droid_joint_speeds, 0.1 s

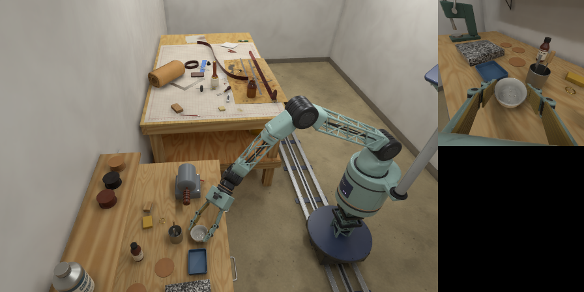R joints -7 57 87 -67 -34 -138, 1102 318 951, 58 60 -55, 70 -71 -3, 86. Torso joints 154. Base. Camera 1064 1047 2184, -7 -74 -66, -100 9 0

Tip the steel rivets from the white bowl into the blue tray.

[-0.02, -0.11, -0.07, -0.49, 0.11, 0.95, 0.60, 0.000, 0.000, 0.000, 0.00]
